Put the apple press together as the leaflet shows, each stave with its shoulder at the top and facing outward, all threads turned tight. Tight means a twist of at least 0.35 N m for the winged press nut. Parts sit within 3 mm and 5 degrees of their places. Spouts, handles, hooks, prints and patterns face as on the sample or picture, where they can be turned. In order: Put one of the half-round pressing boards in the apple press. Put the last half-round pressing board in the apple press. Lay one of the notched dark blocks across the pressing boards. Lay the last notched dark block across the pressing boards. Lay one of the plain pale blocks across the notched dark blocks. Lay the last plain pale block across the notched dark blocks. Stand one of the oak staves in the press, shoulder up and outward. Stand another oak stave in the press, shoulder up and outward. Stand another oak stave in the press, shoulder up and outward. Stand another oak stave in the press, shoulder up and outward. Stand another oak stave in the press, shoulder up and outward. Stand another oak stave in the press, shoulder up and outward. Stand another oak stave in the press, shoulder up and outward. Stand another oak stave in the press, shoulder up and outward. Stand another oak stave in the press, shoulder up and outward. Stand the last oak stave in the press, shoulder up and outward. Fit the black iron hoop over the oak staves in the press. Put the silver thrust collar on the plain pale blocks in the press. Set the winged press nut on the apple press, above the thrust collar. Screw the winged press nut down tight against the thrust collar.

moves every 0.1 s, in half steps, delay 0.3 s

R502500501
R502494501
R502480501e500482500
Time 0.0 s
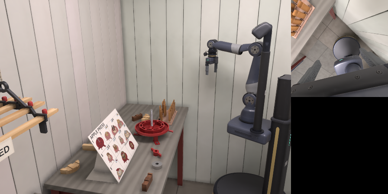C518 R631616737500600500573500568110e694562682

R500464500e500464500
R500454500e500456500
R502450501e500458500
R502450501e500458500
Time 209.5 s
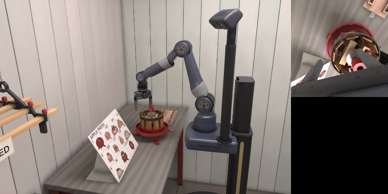C518 R494657654500600500589500545097e558550627

R487502414501482498500
R456502433500482500500
R437502456498480499500
R430504487498480499500
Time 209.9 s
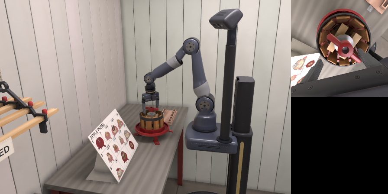C518 R505657641500600500581500558098e568546621

R436504519500482500500
R457502548500482500500
R480502567499480502500
R514502567499480502500
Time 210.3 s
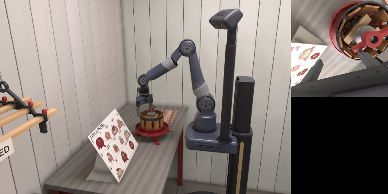C518 R493658631501600500572499570098e559549619

R545502559502480501500
R568500535502480501500
R584502509500480500500
R582502474501482498500
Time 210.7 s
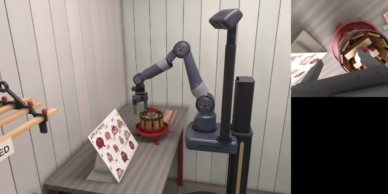C518 R489658644500600499561500579097e555551624

R570502447501482498500
R544502427500480500500
R515502418500480500500
R481502423501482498500
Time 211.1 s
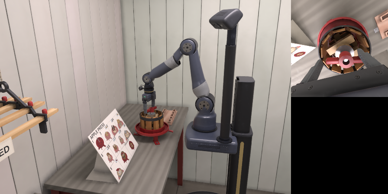C518 R505658647500600500549500587097e566547623

R456502435500482500500
R438502467500482500500
R430502498500480500500
R442504532498480499500
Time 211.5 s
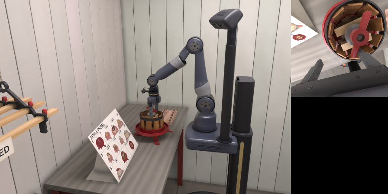C518 R509658631500600500535499594098e571545618

R460502556500480500500
R492502569500482500500
R522502574500482500500
R553502560500480500500
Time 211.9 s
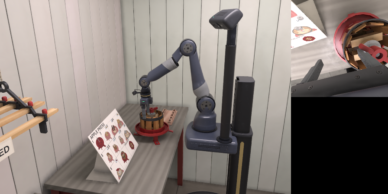C518 R496659630501600500521500598097e561548619

R574502537502480501500
R583502505502480501500
R583502477502482501500
R565502449500482500500
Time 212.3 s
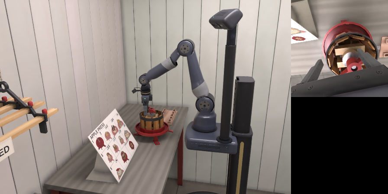C518 R499659645501600499507501600097e562548624

R544502427501480498500
R507502422501480498500
R477502428500482500500
R452504451498482499500
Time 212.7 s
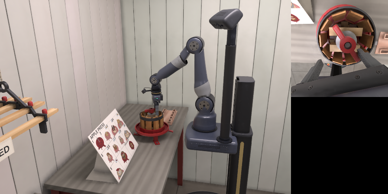C518 R516660642500600500492500600098e575544620

R434504476498480499500
R432502511500480500500
R441502540500480500500
R467502562500482500500
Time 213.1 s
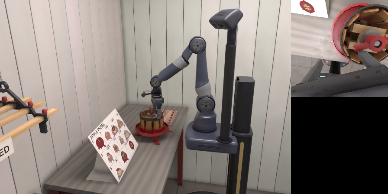C518 R513660628500600500478500597098e574544617

R495502577500482500500
R528502576499480502500
R556502563502480501500
R576502536502480501500
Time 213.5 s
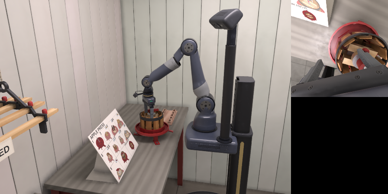C518 R501660635501600500464501593097e563547620

R585502507502480501500
R575502474500482500500
R562502448501482498500
R532502431501482498500
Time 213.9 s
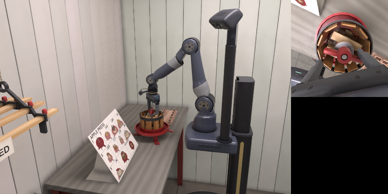C518 R512661648500600500450501587097e569546623

R504502425500480500500
R469502438500480500500
R446502457500482500500
R432504488500482500500
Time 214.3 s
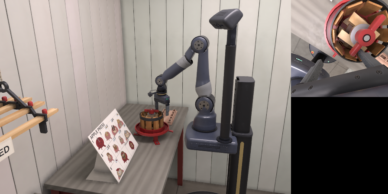C518 R525661639500600500438500579098e581544618

R431502520500480500500
R444502550498480499500
R464502570500480500500
R491502571500484500500
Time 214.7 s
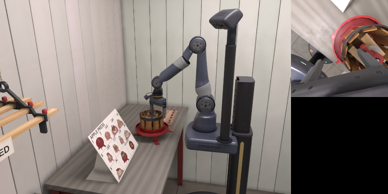C518 R515661631500600500428500569097e574544618

R511502557500488500500
R513502535502492501500
hold
hold
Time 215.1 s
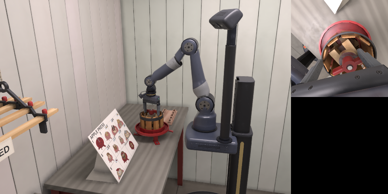C518 R507662644501600499419501558097e566547623

hold
R492500504500500500484
R485500507
R488500504500500500473
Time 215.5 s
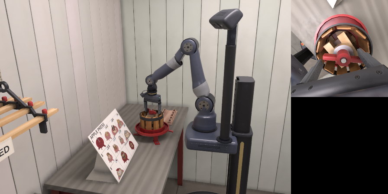C518 R508662649501600500416501555097e566547624

R496500501
hold
hold
R499502497500506500500
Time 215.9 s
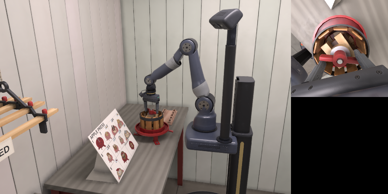C518 R506662650501600500416501555076e564547625

R499502497500518500500
R501500498500524500500
R501500498502526501500
R499500496502526501500
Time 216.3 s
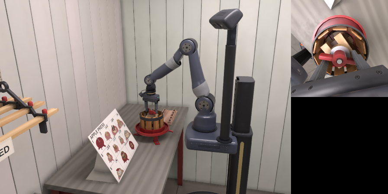C518 R506662650501600500417501556067e564547625

R499502496500528500500
R501502498500528500500
R501500498500526500500
R499500497500526500500
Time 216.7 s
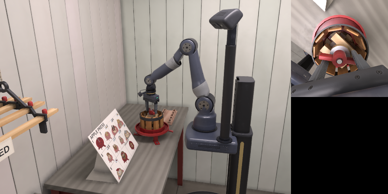C518 R506662650500600500429500571067e564547625

R499500497500526500500
R499502497500526500500
R501502498500526500500
R501500498500526500500
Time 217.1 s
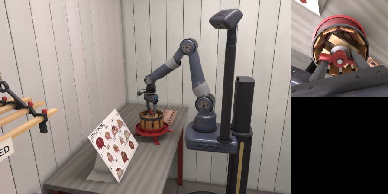C518 R506662650501600500445500584067e564547625

R499500497500526500500
R499500497500526500500
R499502497500528500500
R501502498500526500500
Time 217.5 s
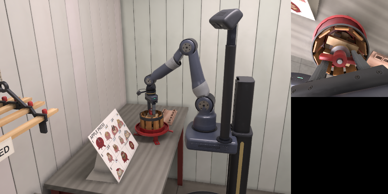C518 R506662650501600500463501593067e564547625

R501500498502526501500
R501500498502526501500
R499500497500526500500
R499500497500526500500
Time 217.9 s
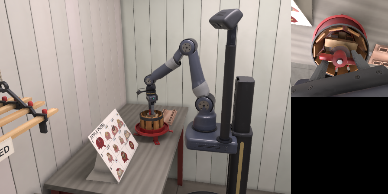C518 R506662650501600499482501598067e564548625

R499500497500526500500
R501502498500526500500
R501502498500528500500
R501502498500528500500
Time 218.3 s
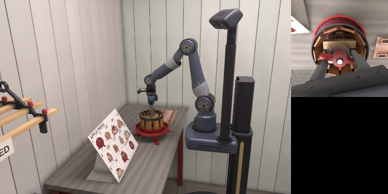C518 R506662650501600500502500600067e564547625

R501502498500528500500
R501502498500526500500
R501502498500520500500
R501500498500494500500
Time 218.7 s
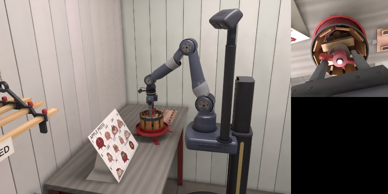C518 R506662650501600500521500598067e564547625

hold
hold
hold
hold
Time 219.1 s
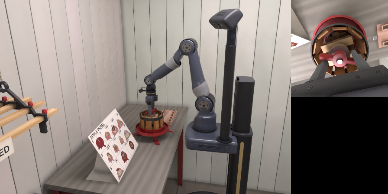C518 R506662650501600500526500597067e564547625

R499492497500496500540
R499482497500492500540
R501468496500490500539
R506452496500486500500
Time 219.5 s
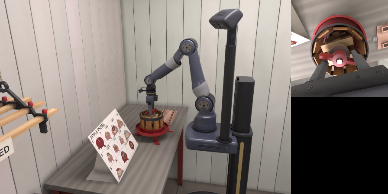C518 R506662650501600500526500597067e564547625

R511438493500488500500
R519430490500492500500
R524426487
R526428488500498500500
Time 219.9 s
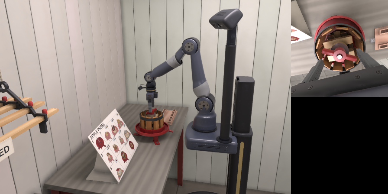C518 R507655650501600500518500598097e569546623

R521446489
R514466490
R506486496
R501494498
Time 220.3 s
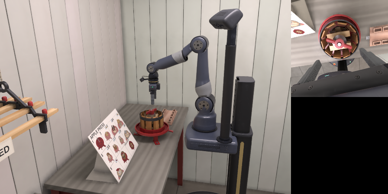C518 R511640648500600500514500599109e581544618

R499498497
hold
hold
hold
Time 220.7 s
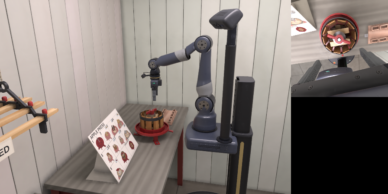C518 R513635648500600499514500599109e585543617

hold
hold
hold
hold
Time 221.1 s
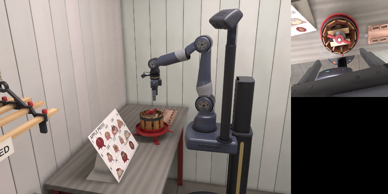C518 R513635647500600499514500599109e585543617

hold
hold
hold
hold
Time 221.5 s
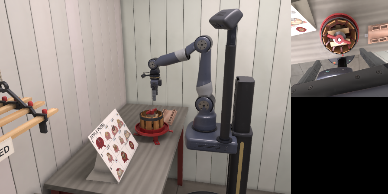C518 R513635647500600499514500599109e585543617

done
